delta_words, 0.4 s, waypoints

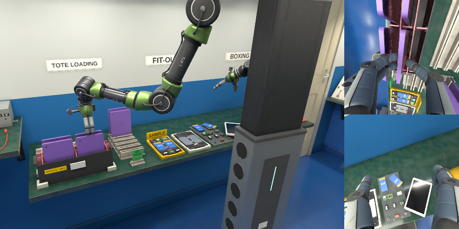R 364 424 1561, -20 76 62, 97 5 25, 126, tips 0 -75 146, 12 74 147, -12 74 147. L -380 525 1049, 8 99 -15, -46 17 87, 15, tips 0 17 145, 12 -15 146, -12 -16 147. Base. Camera 1542, 1 37 93, 100 -3 0

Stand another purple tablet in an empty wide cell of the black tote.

R right 0 L up 5 open 8t500504500i500496500m500496500 B500500500
